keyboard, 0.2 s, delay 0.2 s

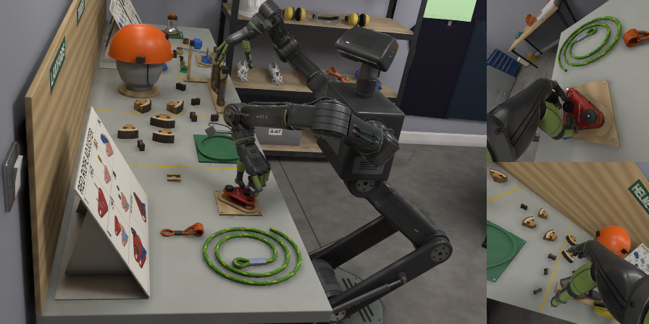R 39 579 1966, 0 100 -1, -100 0 -9, 96, tips 15 -12 123, 21 106 124, 4 106 125, -13 107 122, -28 104 102. L 106 775 1387, 1 100 0, -58 0 81, 18, tips 17 -24 106, 17 -70 108, 6 -44 74, -10 -40 66, -22 -39 60. Base. Camera 1659, 5 44 90, 99 -12 0

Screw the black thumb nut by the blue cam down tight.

L> d1 f1
